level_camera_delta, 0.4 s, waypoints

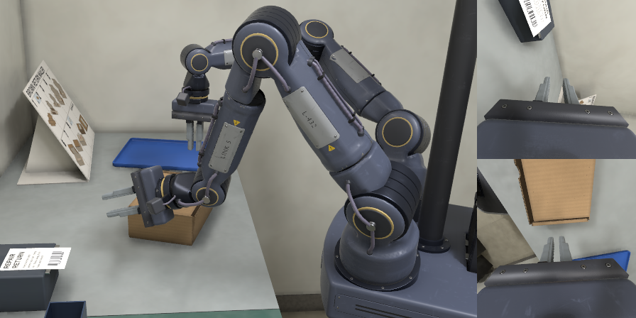R -95 482 1346, 0 100 0, -98 0 19, 10. L -239 497 1011, -91 34 23, -28 -92 26, 26. Base. Camera 632, 1 36 93, 100 -4 0

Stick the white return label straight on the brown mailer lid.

R500500500500500500500 L538513401523453524500 B500500500
